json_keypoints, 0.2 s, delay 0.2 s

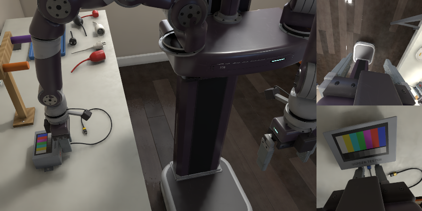R 60 -574 27, 0 0 -100, -100 0 0, 32. L 411 -44 231, 0 0 -100, 0 -100 0, 94. Camera 761 -421 776, -73 17 -66, 23 97 0
{"right": {"points": [59.7, -573.7, 147.0, 85.8, -573.8, 26.9, 33.4, -573.7, 27.0]}, "left": {"points": [411.3, -44.5, 351.0, 411.1, -101.2, 230.9, 411.2, 12.8, 231.1]}}

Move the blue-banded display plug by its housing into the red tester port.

{"right": {"points": [59.8, -572.2, 146.8, 69.9, -572.3, 26.8, 49.5, -572.3, 26.8]}, "left": {"points": [411.2, -44.3, 350.9, 411.2, -101.2, 230.9, 411.2, 12.8, 231.0]}}
